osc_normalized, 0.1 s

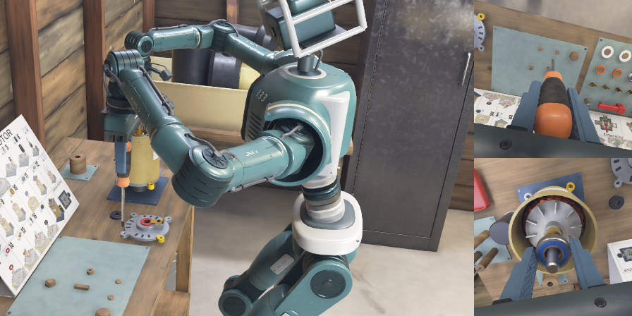R 480 -198 248, 0 -1 -100, -1 100 -1, 39. L 383 299 343, 1 0 -100, 1 100 0, 29. Base. Camera 61 1409 921, 7 -90 -43, -99 -11 7

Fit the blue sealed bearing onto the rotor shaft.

[-0.003, 0.004, -0.023, 0.000, 0.000, 0.000, 1.00, 0.000, 0.000, 0.000, 0.000, 0.000, 0.000, 0.99, 0.000, 0.000, 0.000]
